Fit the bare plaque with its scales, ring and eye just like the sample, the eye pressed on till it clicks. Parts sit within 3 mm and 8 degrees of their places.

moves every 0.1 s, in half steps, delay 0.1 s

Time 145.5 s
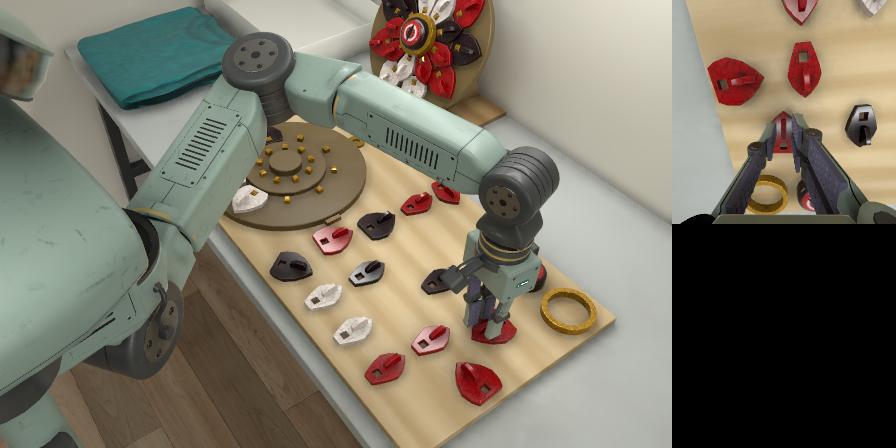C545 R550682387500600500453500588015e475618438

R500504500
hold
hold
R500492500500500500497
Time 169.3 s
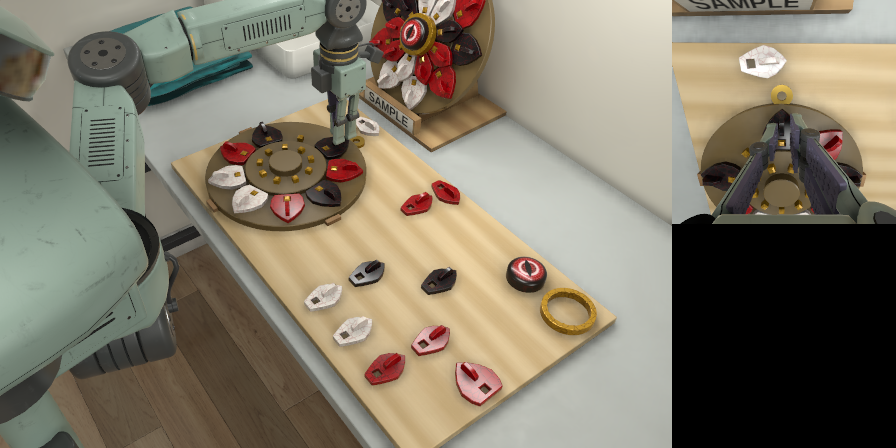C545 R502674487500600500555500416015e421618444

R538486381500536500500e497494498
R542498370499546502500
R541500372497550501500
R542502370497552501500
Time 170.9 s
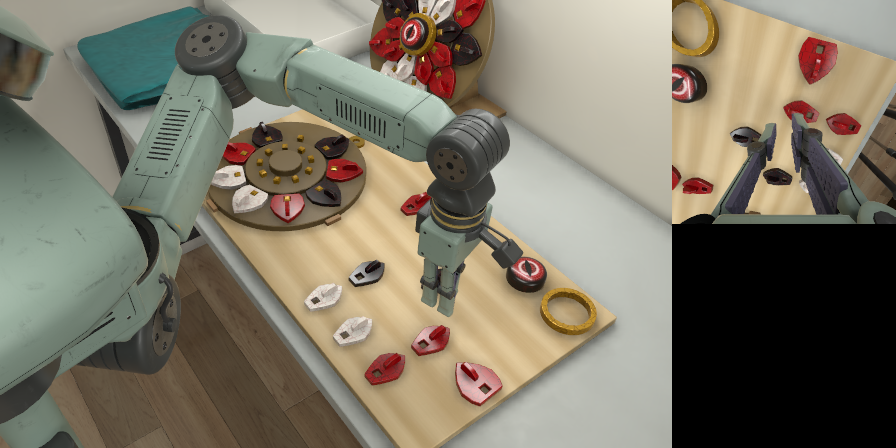C545 R537671383500600500430500429019e469614439

R526532423498520499500
R513532457
R504522484
R501510498500500500500
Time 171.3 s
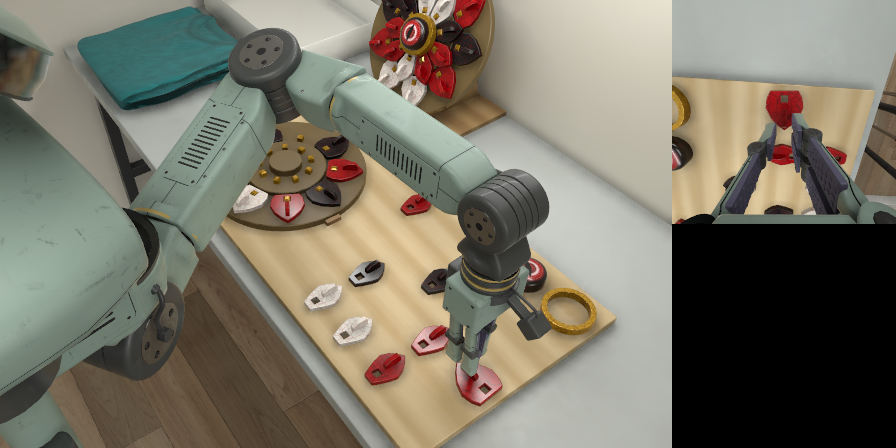C545 R541677369500600500421500439019e479616435

hold
hold
hold
hold
R500512500
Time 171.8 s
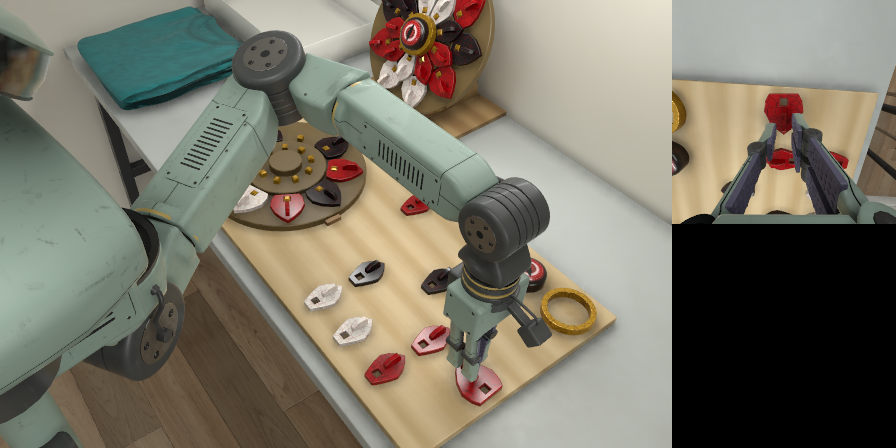C545 R541678370500600500421500439019e480616435

R500524500
R500526500
R502518501500500500487
R502510501
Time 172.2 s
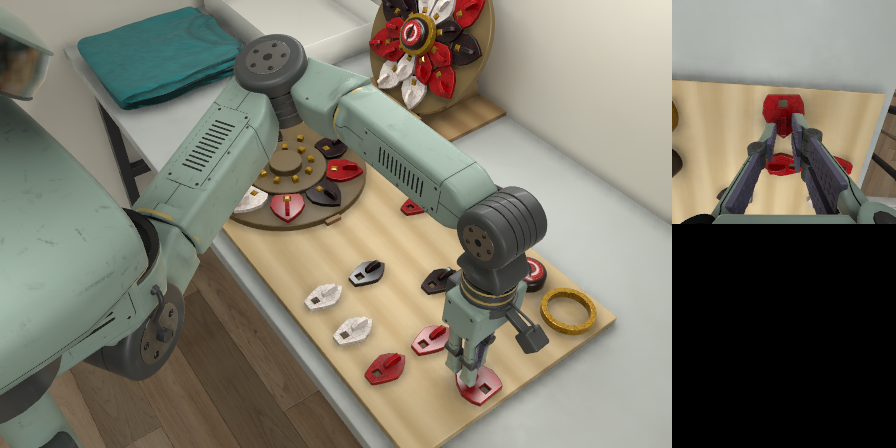C545 R542682370500600500421500439019e480618435

R500506500
hold
hold
hold
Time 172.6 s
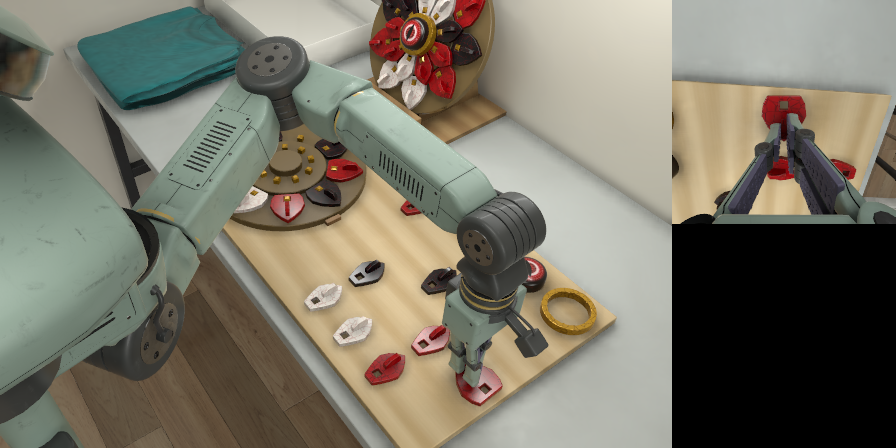C545 R542683370500600500421500439006e480618435

R500490500498500499497
R498476503
R489450528500502500500
R476434558500504500500
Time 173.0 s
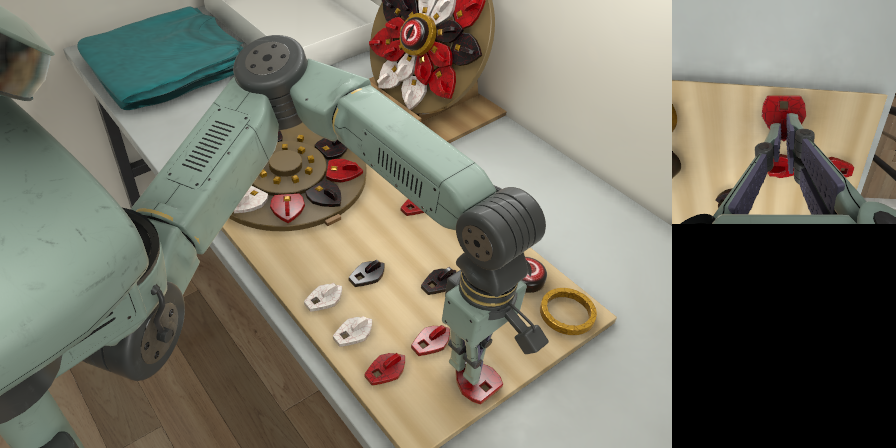C545 R541680370500600500421500439006e477616436

R463444592500512500500
R453468614500520500500e397518542
R448488627502526501500
R445498628502528501500
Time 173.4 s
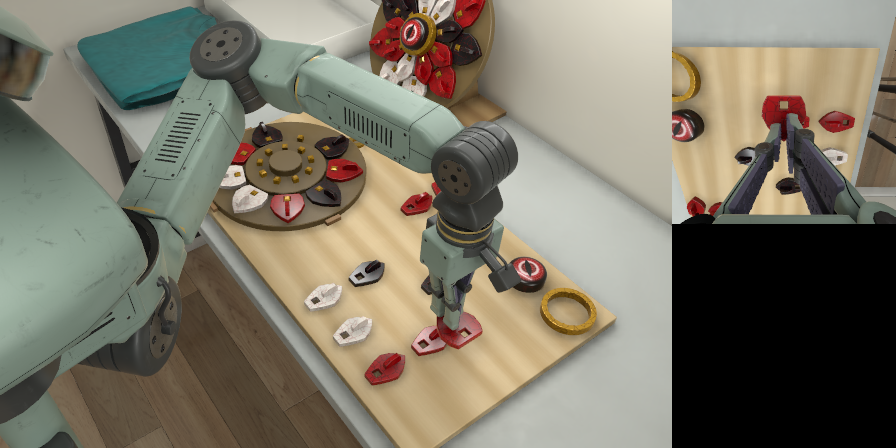C545 R533670390501600499415500447006e457618444

R445502628501528503500
R447502629501528503500
R447502629500528500500e399508504
R447502629500528500500e405496496
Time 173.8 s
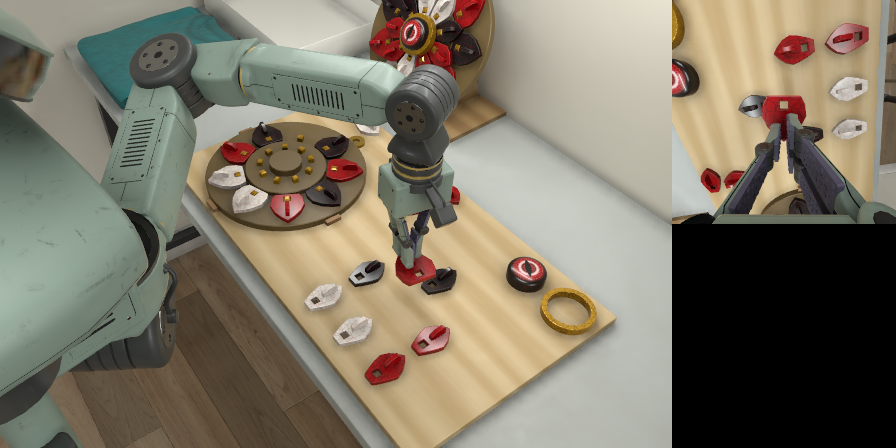C545 R522670416500600499406500465006e435624447

R445500628502528501500e413504494
R447502629502528501500e431510492
R447502629502528501500e436490486
R447500629502528501500e448488486
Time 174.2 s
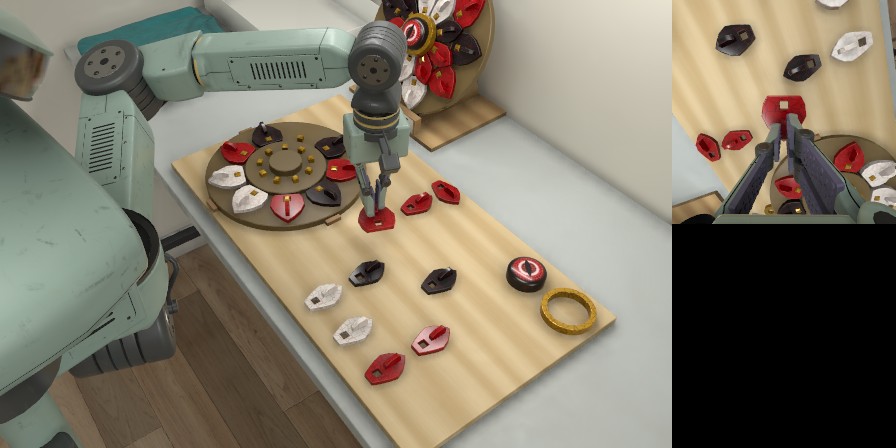C545 R510670442500600499401500485006e419623445

R448498627502528501500
R448502627502528501500
R448502627503526499500
R447502629503528499500
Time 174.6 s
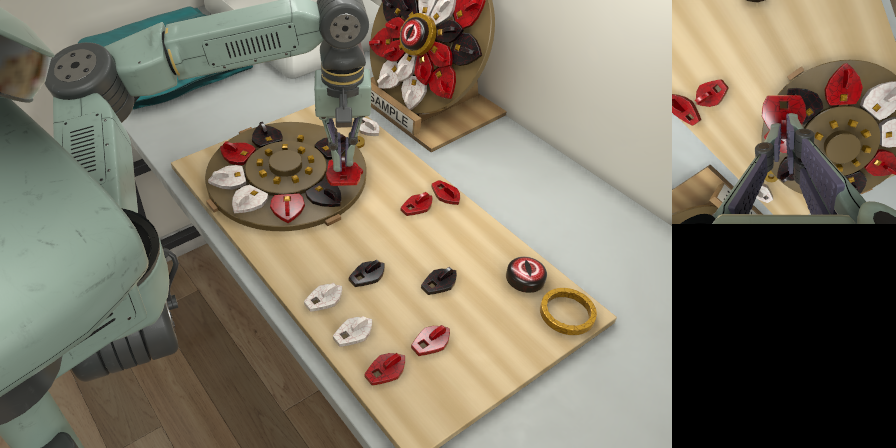C545 R498670469500600499400500505006e413625444

R449500625502528501500
R450504623502526501500
R457518607502520501500
R468532583502514501500
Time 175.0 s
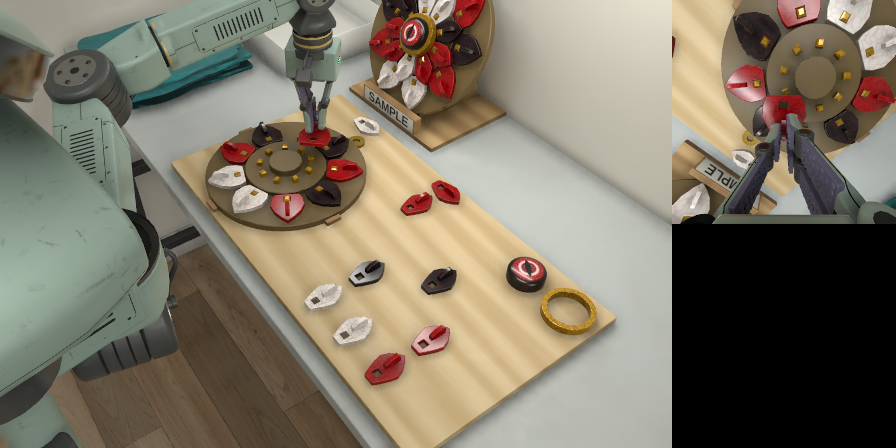C545 R487670494500600499403500523006e414627445

R484532548
R496522519
R502510501
R503504499
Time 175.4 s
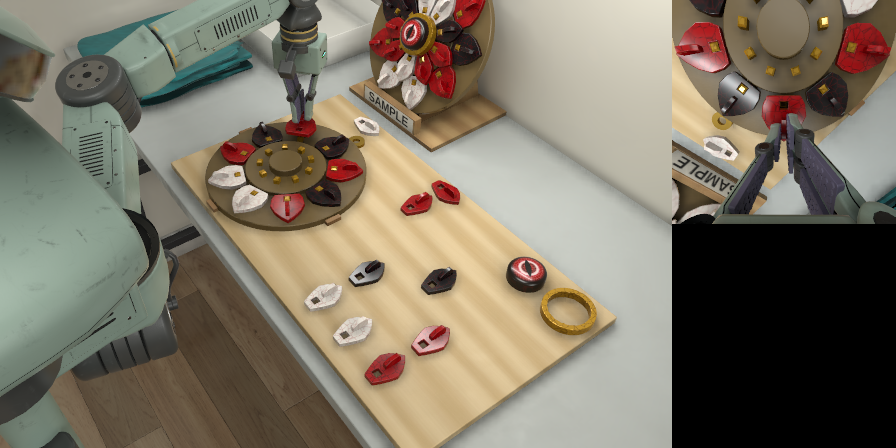C545 R484676503500600499404500527006e416630445

hold
hold
hold
hold
R500508500
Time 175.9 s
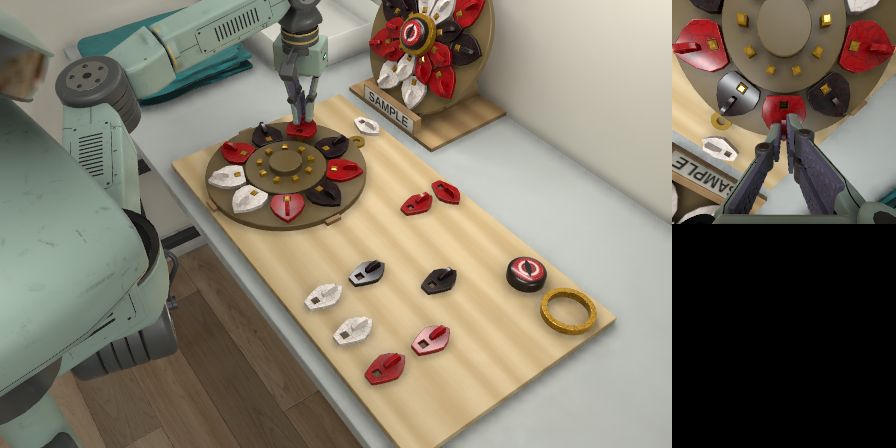C545 R484676502500600500404500527006e416630445

R500516500
R500520500
R500516500
R500510500
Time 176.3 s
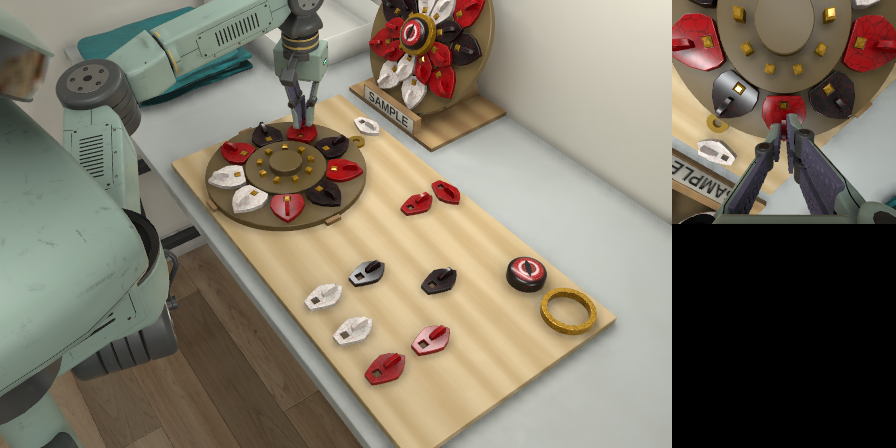C545 R484679503500600500404500527006e415631445

hold
hold
R500500500500500500509
hold
hold
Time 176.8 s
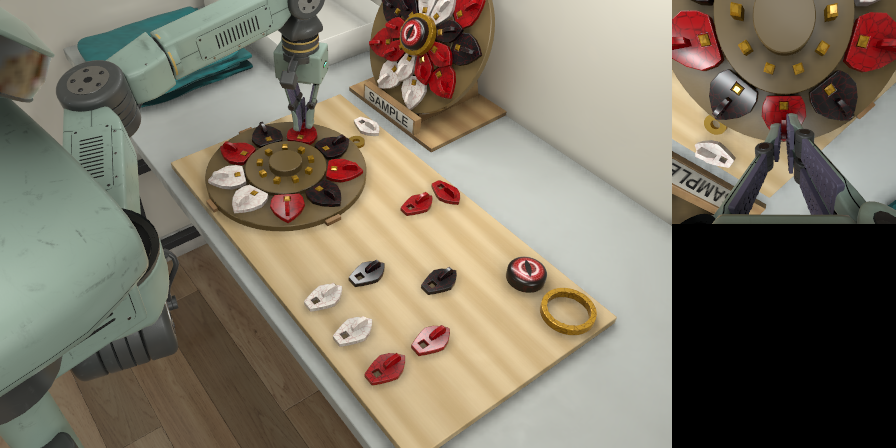C545 R484680503500600500404500527007e415632445

hold
hold
hold
R500490500
R505478496
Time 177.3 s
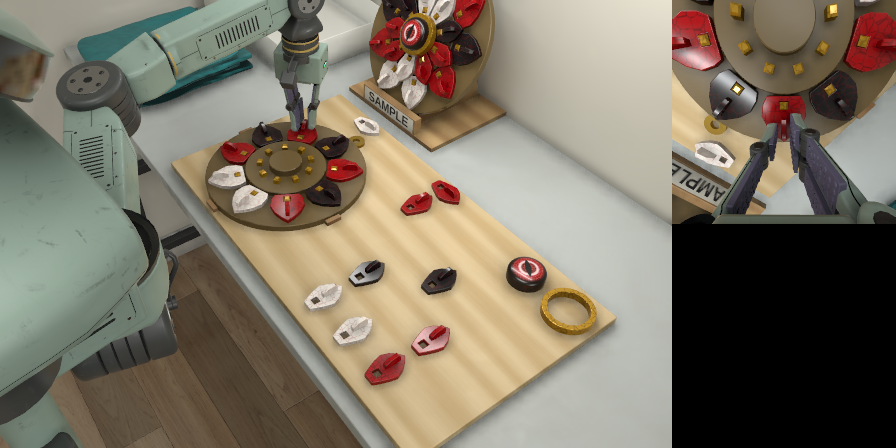C545 R484680503500600500404500527015e415632445

R525460477500504500500
R547452453500508500504
R572464431500520500500
R585486417500534500500
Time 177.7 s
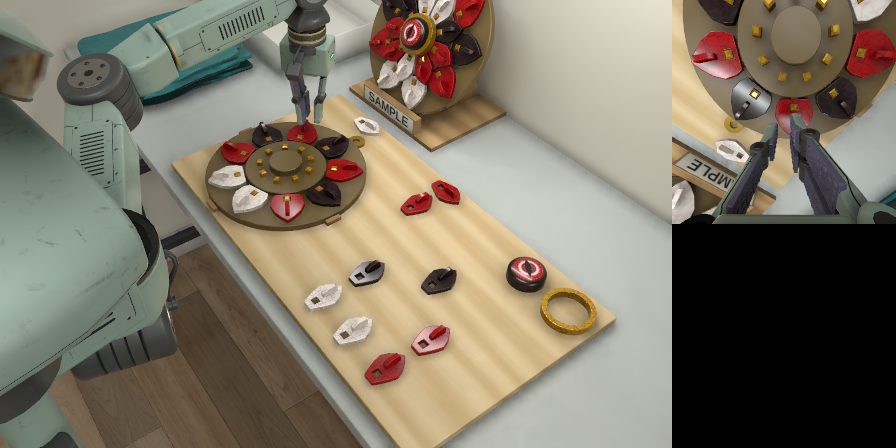C545 R490672496500600500405500531017e419627446

R593500410500542500500
R595500407498544499500
R596500405498546499500
R593500410500544500500
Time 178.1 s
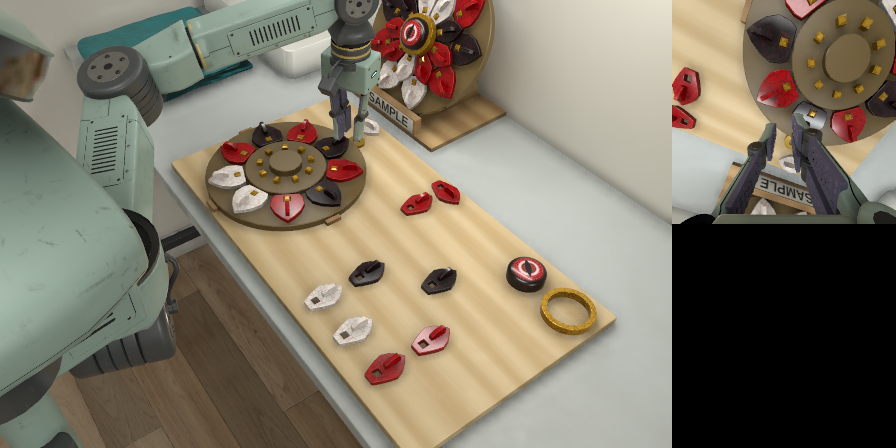C545 R510671478500600500418500557019e428627447

R593502410500544500500
R590506411498542499500
R578520425498532499500
R557534445498518499500
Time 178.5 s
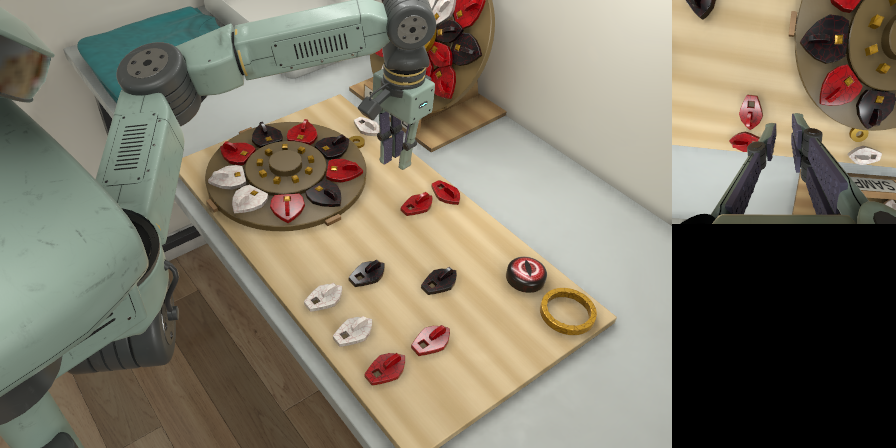C545 R529672460500600500439500580019e442627448

R531532470
R512524486500502500500
hold
hold
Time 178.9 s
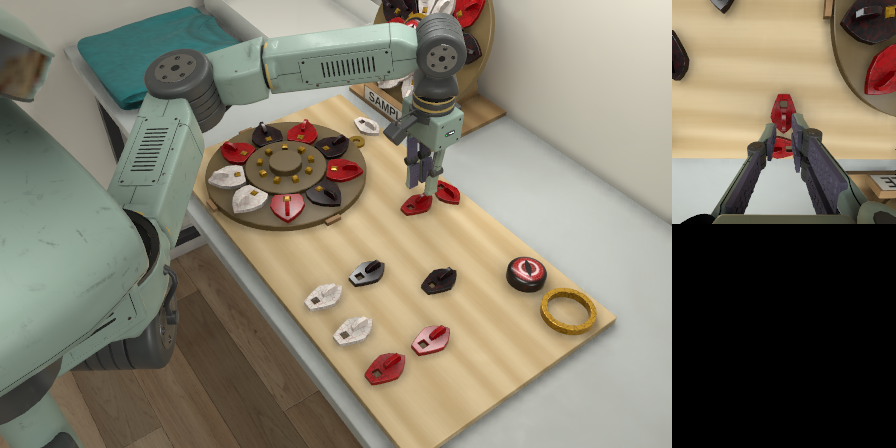C545 R535678454499600500444500583019e446629448

R499500502
hold
hold
hold
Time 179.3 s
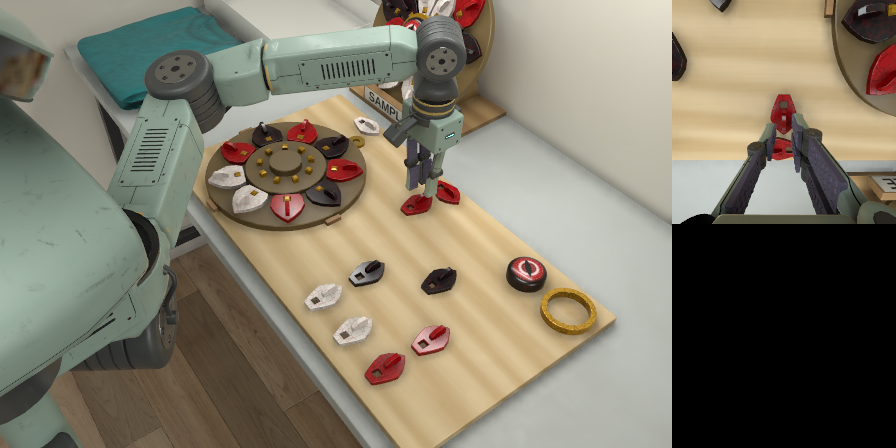C545 R535678454500600500444500583019e446629448

R500512500
R500522500
R500526500
R499518502500502500487
R499512502
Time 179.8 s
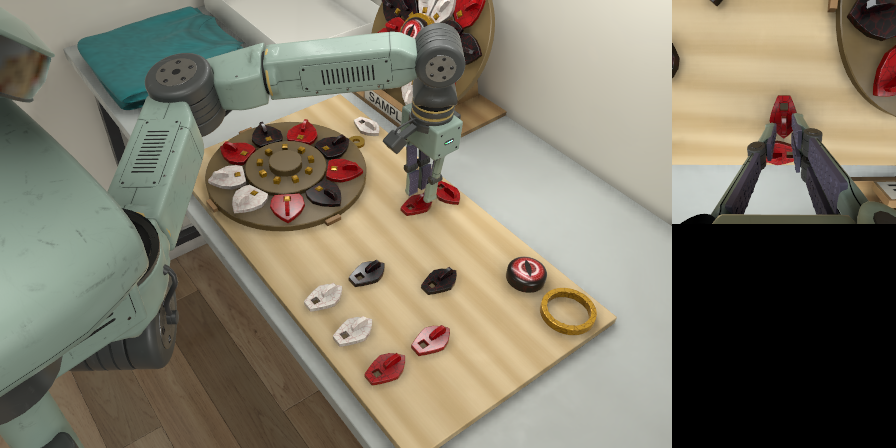C545 R535682454500600500444500583019e445632448

R500506500
hold
hold
hold
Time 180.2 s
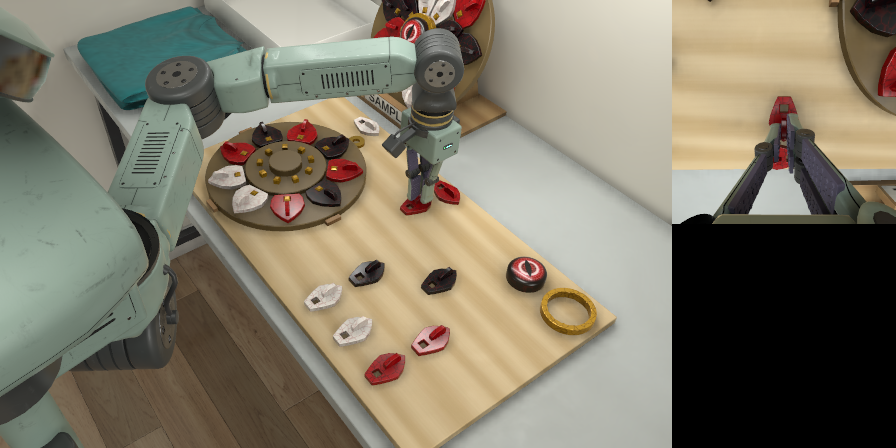C545 R535683454500600500444500583006e445632448

R500490500500500500497
R496476502500498500500
R480450511500496500500
R458430522500488500500
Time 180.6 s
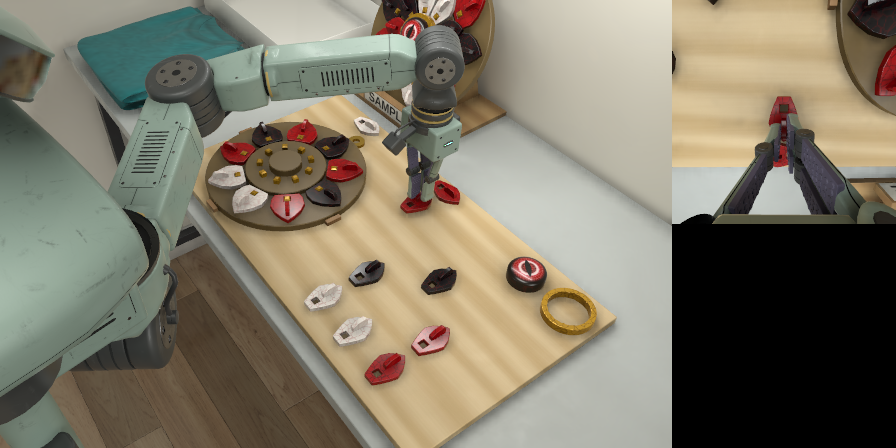C545 R534680454500600500444500583006e444629448

R427436534500464500500
R402458545500438500500e411456490
R389478554500418500500e394456483
R386490554500410500500e398470481
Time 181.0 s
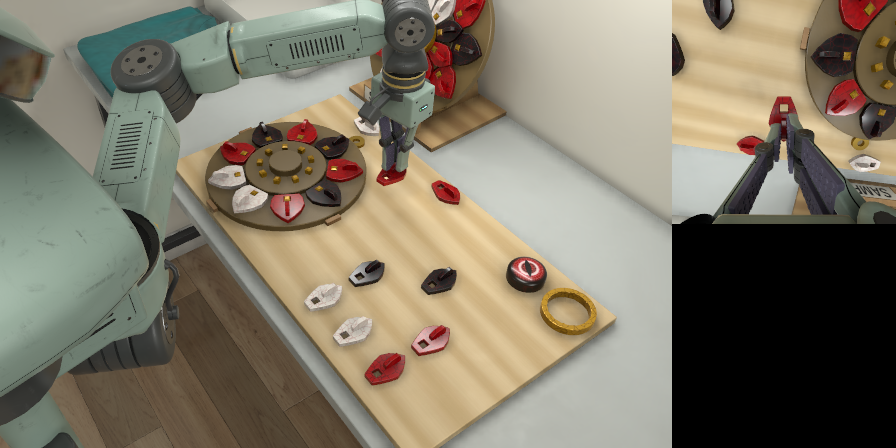C545 R518668462500600500421500561006e427621446

R386498554498406499500e404488479
R387500557500406500500e409486473
R388500555499406502500
R383500555499404502500
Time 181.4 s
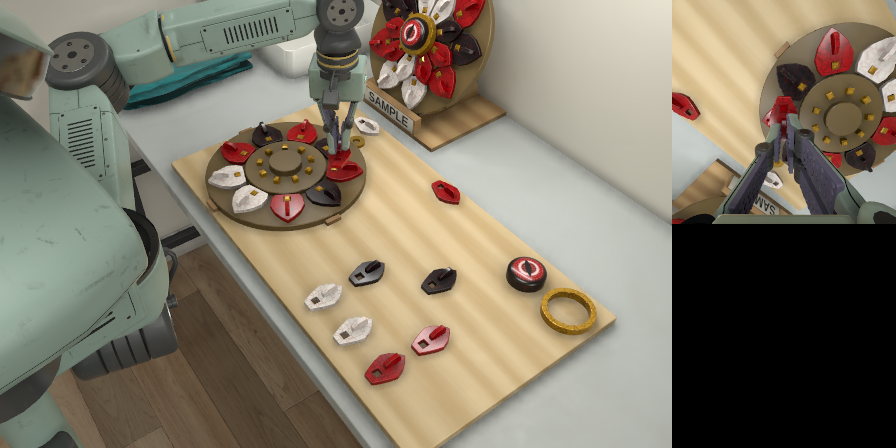C545 R494668473500600500400501498006e408618440

R386502554500408500500
R388506555500412500500
R408518544499438502500
R430530534499462502500
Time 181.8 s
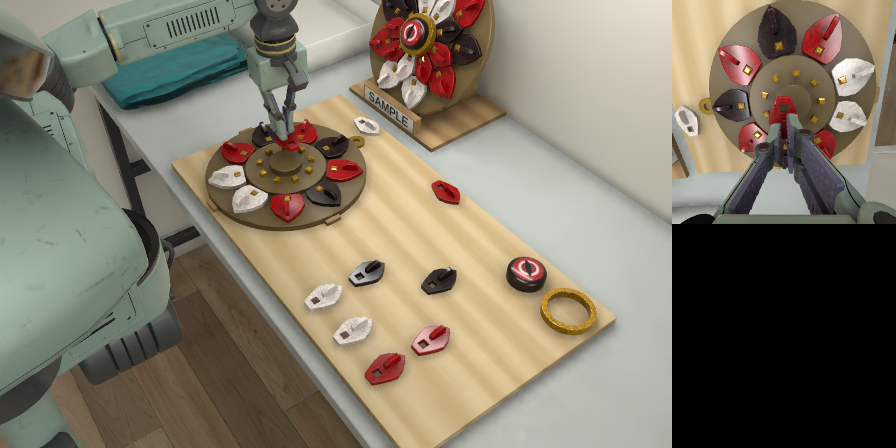C545 R471668484501600500421501439006e394617434

R461530519502482501500
R484520507502494501500
R498510499
R500504500
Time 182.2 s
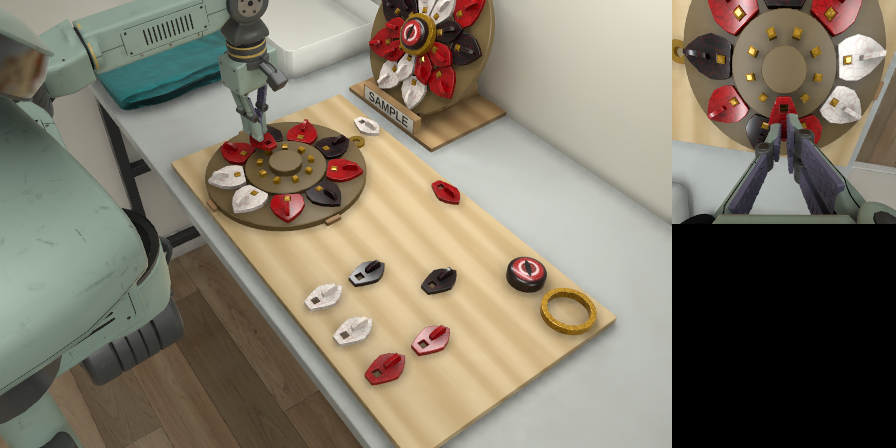C545 R463674487500600500428500430006e392619433

hold
hold
hold
R500508500
R500516500
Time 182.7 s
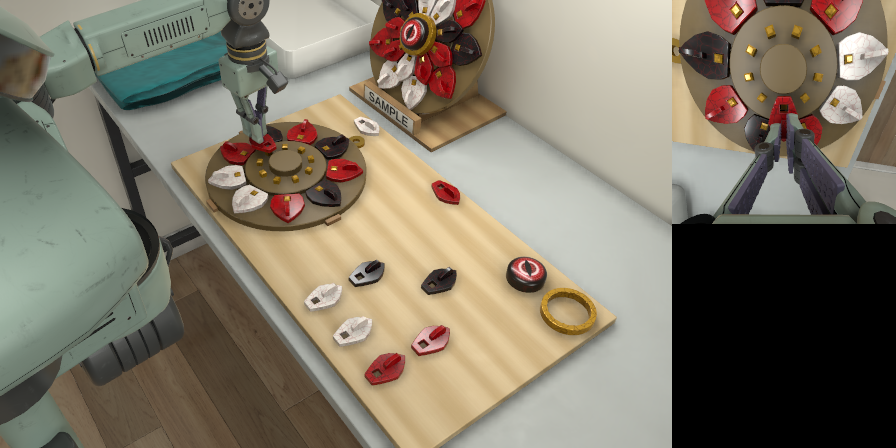C545 R463674487500600500428500430006e392619433

R499520502
R499516502
R500512500
hold
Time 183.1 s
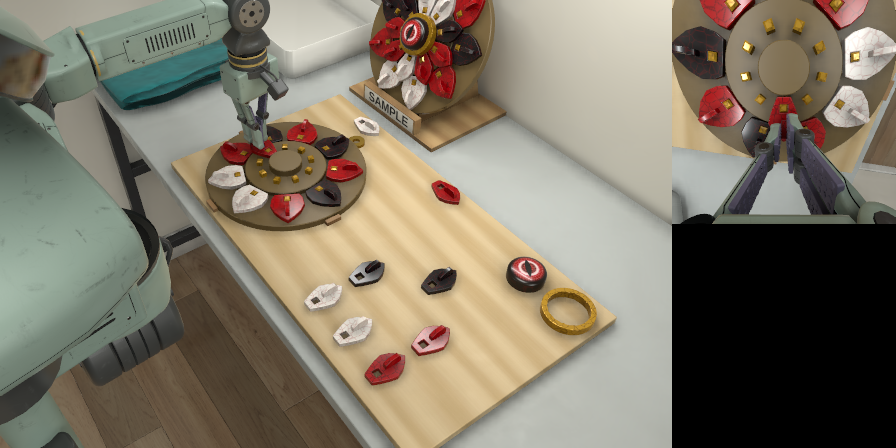C545 R463678488500600500428500430006e391621433

hold
R500500500500500500509
hold
hold
hold
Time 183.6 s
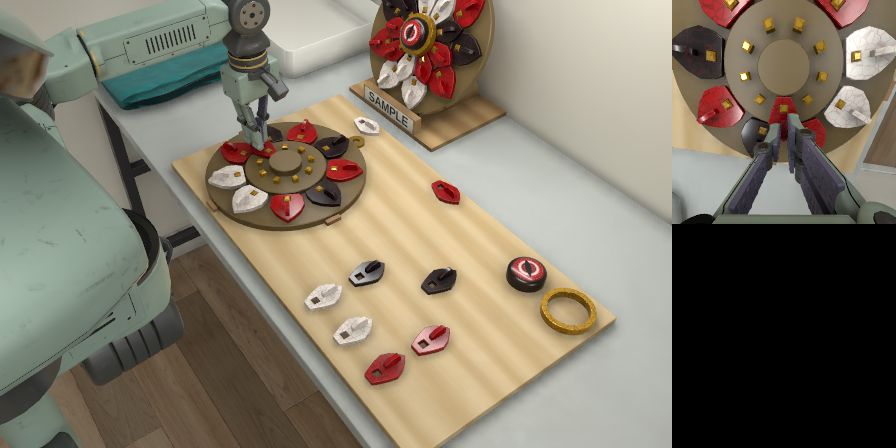C545 R463678488500600500428500430014e391621433

hold
hold
R500490500
R503478495
R514466467500496500500
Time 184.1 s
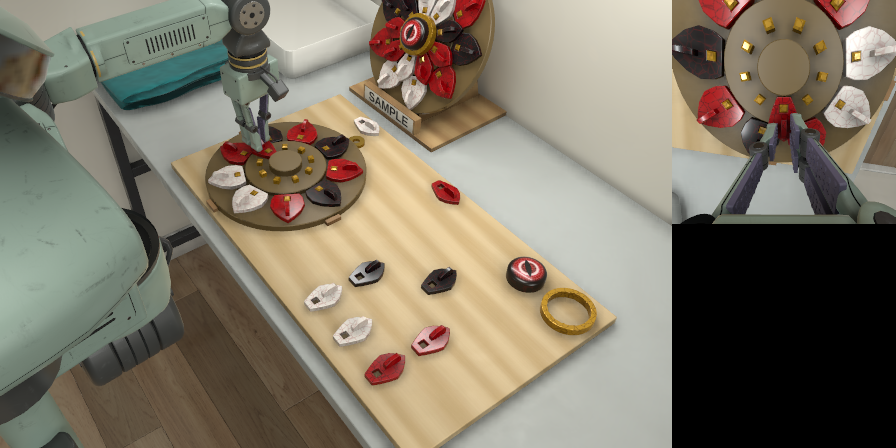C545 R463677487500600500428500430015e391620433

R531466435500490500504
R543478405500478500500
R551492391500466500500
R554500381498458499500
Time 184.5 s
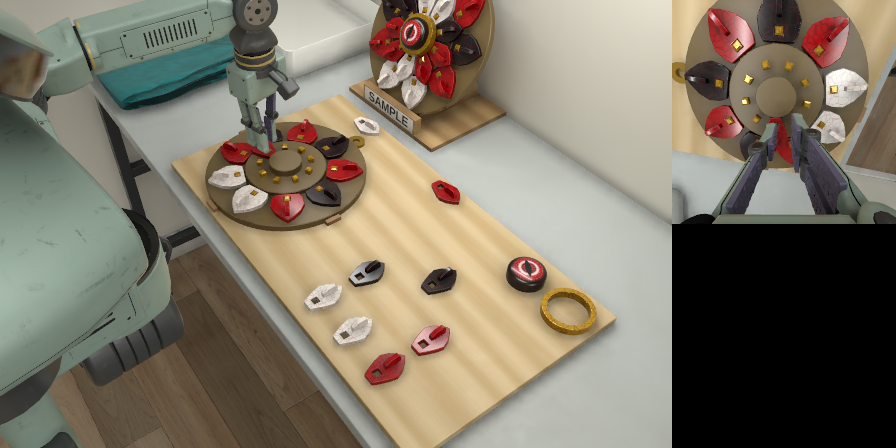C545 R469671476500600501434500425019e391616431

R555500380498454499500e511486502
R555500380498454499500e519496511
R554500381498454499500e529494514
R555500380498452499500e540502523
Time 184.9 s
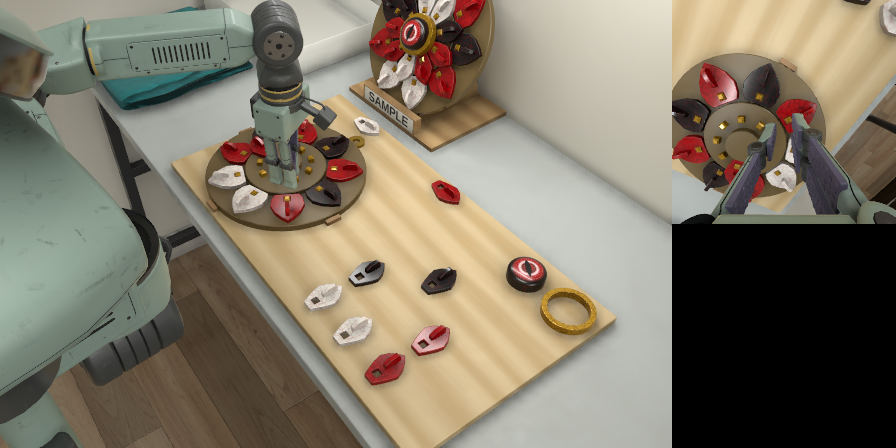C545 R482671448500600501464501407019e394611431

R556500378498452499500e551500527
R556500382498454499500e562506533
R554500381498454499500e573496530
R554500381498454499500e588500532
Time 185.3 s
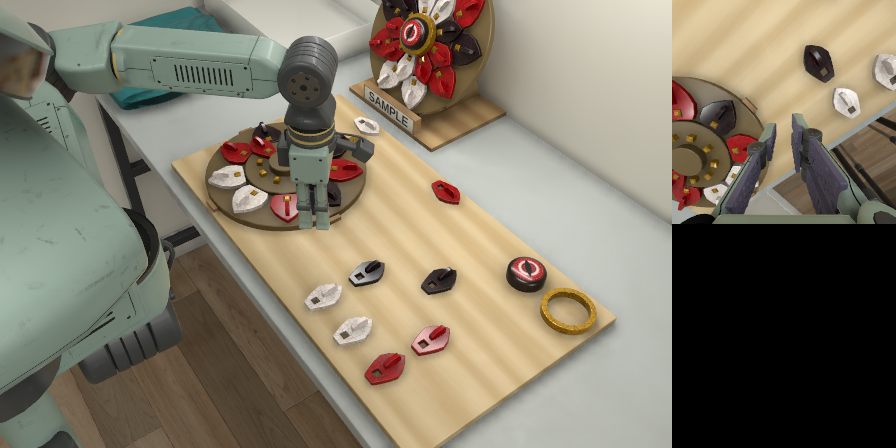C545 R492671427500600501493501400019e402611436

R555500380498452499500e603504534
R557500381498454499500e615502529
R557500381498454499500e628504523
R556502378498454499500e639502511
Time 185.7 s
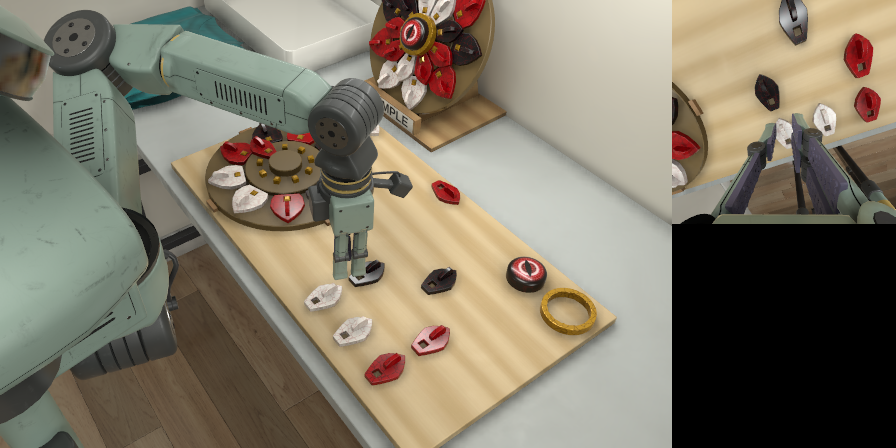C545 R505671399500600501530501405019e430611443

R553506387498456499500e636502500
R545520401498466499500e619498490
R534534425498480499500e596514490
R519532458498490499500e558530499
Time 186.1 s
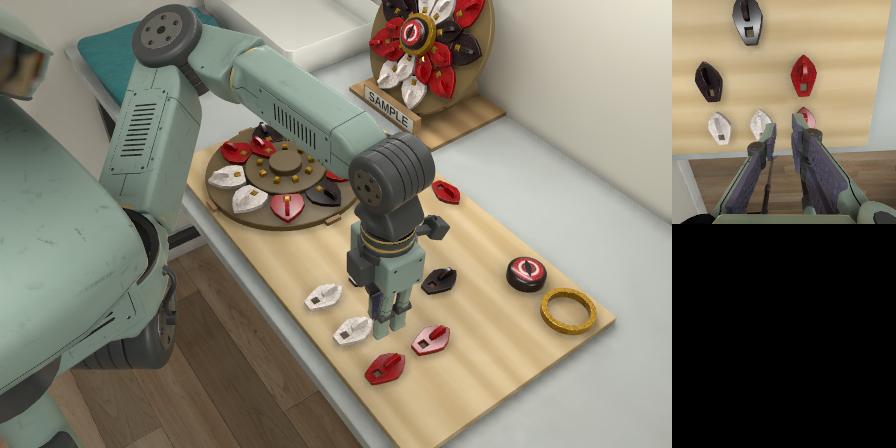C545 R515674378500600501554501416019e455611442

R509522484e528536507
hold
R500504500
hold
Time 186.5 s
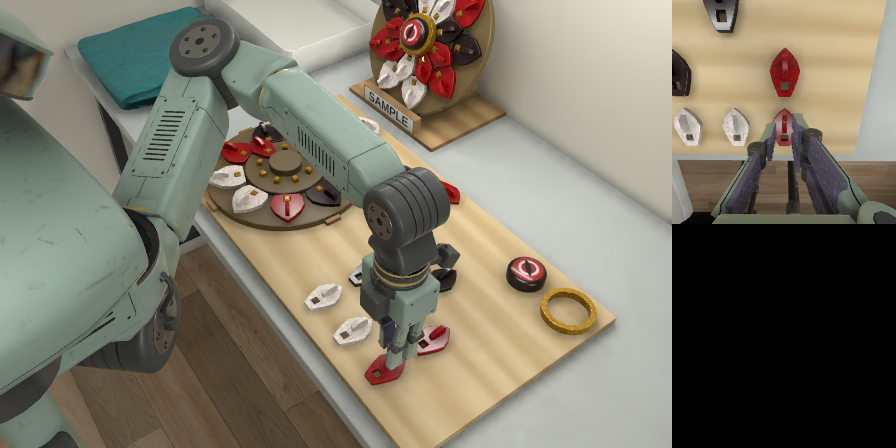C545 R517678374500600500556500417019e459615443

hold
hold
R500512500
R501522498
R501524498
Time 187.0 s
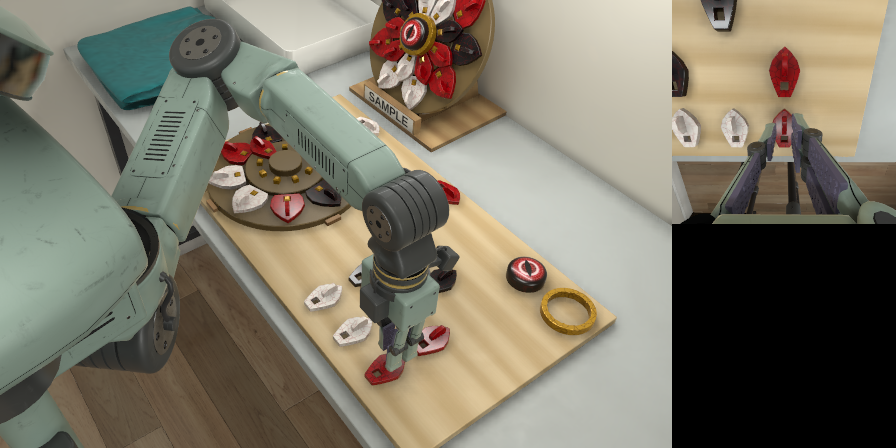C545 R517680374500600500556500417019e459616443

R500518500500500500487
R500512500
R500508500
hold
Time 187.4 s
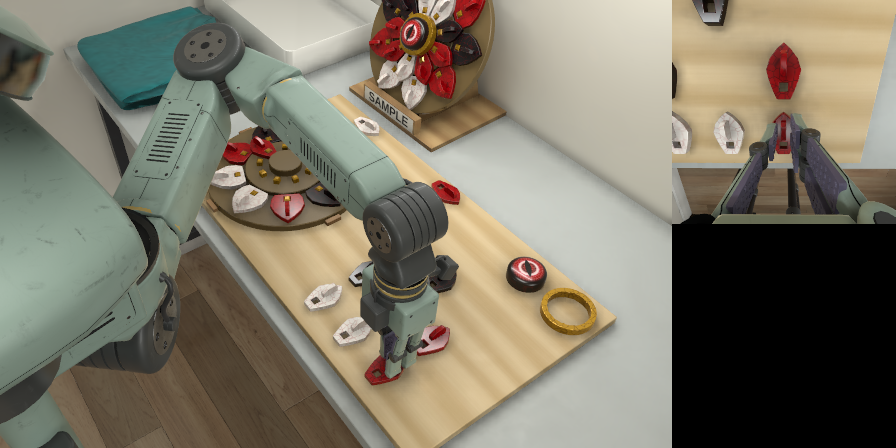C545 R517683374500600500556500417009e460617443

hold
hold
R500488500
R497472505500500500497
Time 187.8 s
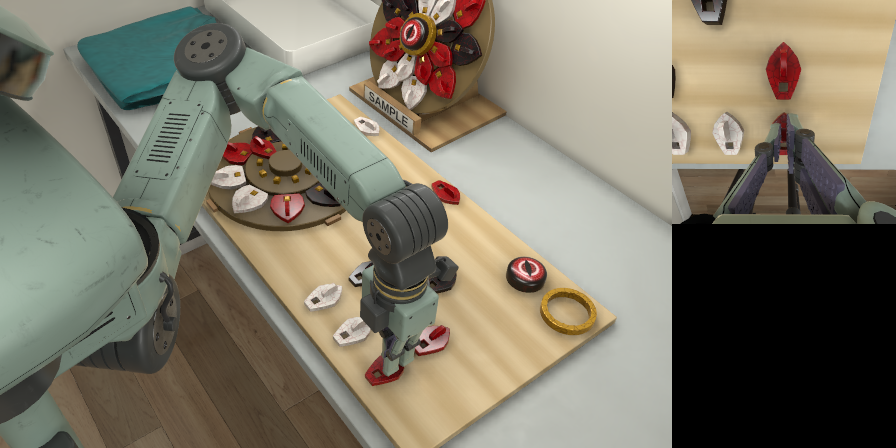C545 R517682374500600500556500417006e459617443

R485446526500496500500
R473428551500486500500
R455438583500460500500e385490512
R440460609500434500500
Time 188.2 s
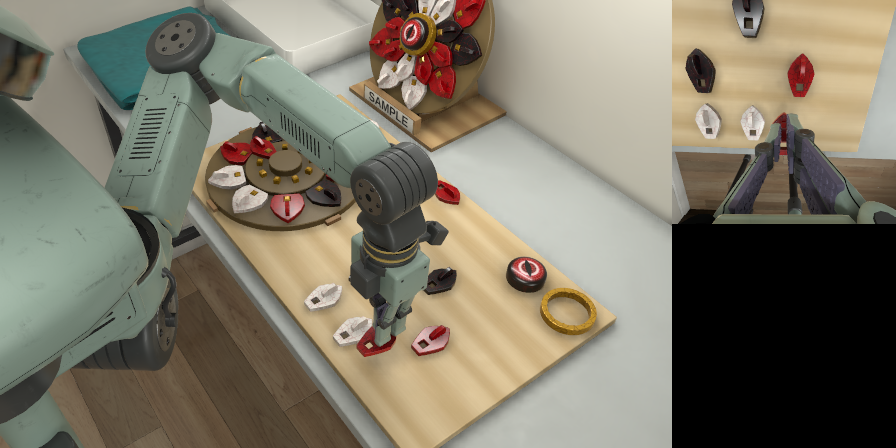C545 R512670384501600500566500425006e445613444

R433482621499418502500
R429492623499410502500
R429500623501408503500
R429502628502404501500e371502460
